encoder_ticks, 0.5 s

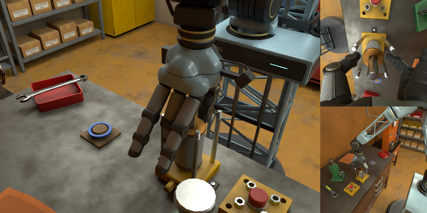R joints 2 20 17 113 -7 48 19, 622 118 1031, 0 1 -100, 100 -2 0, 72, tips 0 -49 176, 30 125 156, 0 46 178, -30 124 157. Torso joints 490. Base. Camera 1010 342 1398, -65 -49 -58, -61 79 0
2076,2274,2240,3337,1967,2593,2265,72,0,-49,176,30,125,156,0,46,178,-30,124,157,490,0,0,2048

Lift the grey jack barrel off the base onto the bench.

2075,2279,2238,3342,1965,2581,2268,71,0,-49,176,30,125,156,0,45,178,-30,125,157,490,0,0,2048
